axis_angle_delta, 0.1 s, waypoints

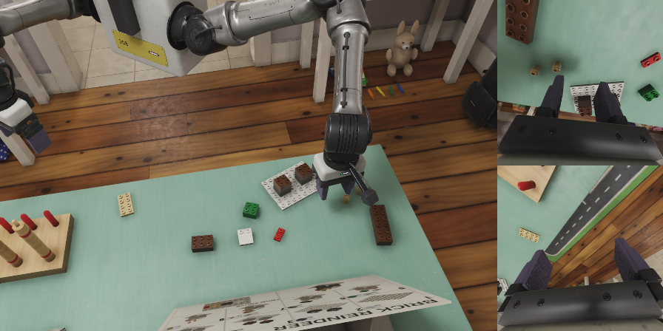R 542 94 195, 0 0 -100, 0 -100 0, 94. L 264 717 88, 0 -1 -100, 72 -70 1, 46. Base. Camera 775 846 805, -51 -36 -78, -52 85 -5

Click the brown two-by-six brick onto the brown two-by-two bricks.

right position: 0.0 0.0 0.1
left position: -1.1 7.5 -2.0; rotation: 0.07 0.00 -1.00 9.2
base: 0.0 0.0 -0.1
